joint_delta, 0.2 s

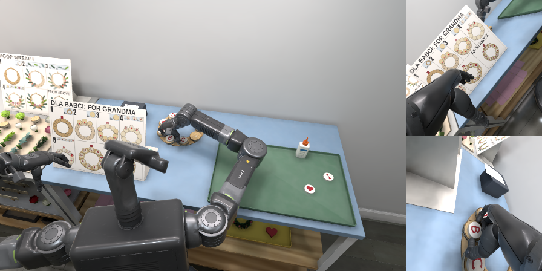R joints 107 39 -79 94 87 -65 7, 604 -94 12, 0 0 -100, 65 76 0, 28, tips 16 17 107, 17 76 107, 6 45 63, -10 42 56, -22 41 51. L joints 103 96 -40 130 120 -84 6, 340 310 146, 3 -3 -100, -79 61 -4, 96, tips 15 12 123, 21 -106 124, 4 -106 125, -13 -107 122, -28 -104 102. Torso joints 107. Base. Camera -246 -168 880, 70 -7 -71, -11 -99 -1

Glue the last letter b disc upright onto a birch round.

R500500500499500500499503t499498500i500500500m500500500r500500500l500500500
